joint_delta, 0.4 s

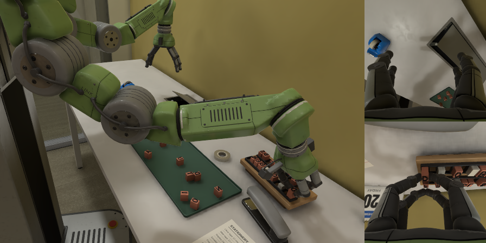R joints 17 7 38 58 41 -94 -90, 646 -312 74, 45 9 -89, -21 98 0, 7, tips 18 -11 145, 18 12 146, -18 5 143, -18 -5 143. L joints 34 -21 83 53 115 153 -129, 409 421 162, 0 0 -100, 86 -50 0, 126, tips 18 74 147, 18 -74 147, -18 -74 147, -18 74 147. Torso joints 687. Base. Camera 233 -716 504, 21 85 -48, 98 -21 6

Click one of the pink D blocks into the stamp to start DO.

R500503493496496509495493t500527483i500460473m500469478r500532478 L499501499499500500501500
